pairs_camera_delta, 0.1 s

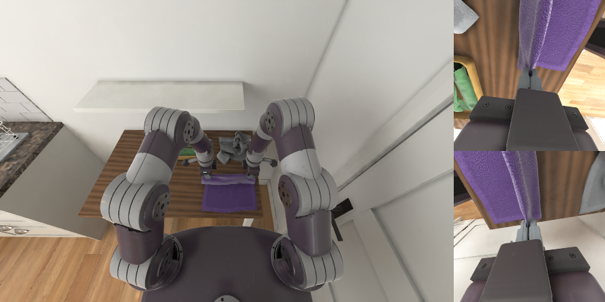R 116 120 822, -1 61 79, 0 -79 61, 7. L -92 120 820, 0 62 78, -1 78 -62, 6. Base. Head 0 52. Camera 843, 0 -61 -79

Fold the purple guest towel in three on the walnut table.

R: position x=+0 y=+1 z=+3 rotation rx=+0.2 ry=+0.0 rz=+0.0 grip=-3 | L: position x=+0 y=+2 z=+2 rotation rx=+0.1 ry=+0.0 rz=+0.0 grip=-2 | base forward=+0 left=+0 turn_left=+0.0
